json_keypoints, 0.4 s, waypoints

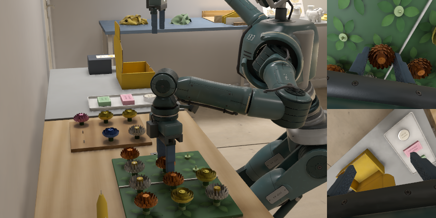R 490 -137 272, 0 0 -100, 0 100 0, 110. L 297 576 43, -1 1 -100, -56 83 2, 47. Base. Camera 73 1554 529, 22 -92 -32, -97 -23 0
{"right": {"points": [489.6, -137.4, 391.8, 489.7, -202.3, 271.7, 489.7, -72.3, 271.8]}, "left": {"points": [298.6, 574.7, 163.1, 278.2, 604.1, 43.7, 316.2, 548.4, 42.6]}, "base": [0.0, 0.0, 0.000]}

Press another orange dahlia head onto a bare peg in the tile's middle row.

{"right": {"points": [490.1, -137.0, 391.5, 490.2, -201.9, 271.4, 490.1, -71.9, 271.5]}, "left": {"points": [298.6, 574.3, 155.6, 278.8, 602.1, 36.0, 315.4, 548.5, 35.1]}, "base": [0.0, -0.3, 0.000]}
